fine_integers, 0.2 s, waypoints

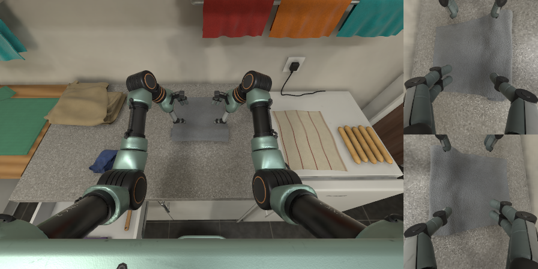R 631 -61 246, 24 47 -85, 96 0 28, 68, tips 0 -43 145, 12 42 147, -12 42 146. L 631 78 247, 25 -47 -85, -96 0 -28, 68, tips 0 44 145, 12 -42 147, -12 -42 147. Base. Head 0 56. Camera 126 0 829, 55 0 -83, 0 -100 0
63056,-6132,24555,-19669,-21105,-7980,6802,0,-4325,14529,1152,4176,14679,-1151,4199,14638,63074,7759,24735,19704,-21133,8039,6832,0,4363,14512,1152,-4172,14674,-1152,-4185,14673,0,0,0,-3,9798

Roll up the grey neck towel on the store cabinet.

61122,-6125,24135,-19552,-20877,-7356,6839,0,-4372,14591,1151,4237,14628,-1152,4247,14625,61244,7664,24213,19692,-20836,7428,6836,0,4389,14522,1151,-4133,14701,-1152,-4193,14666,-10,-1,0,-3,9795
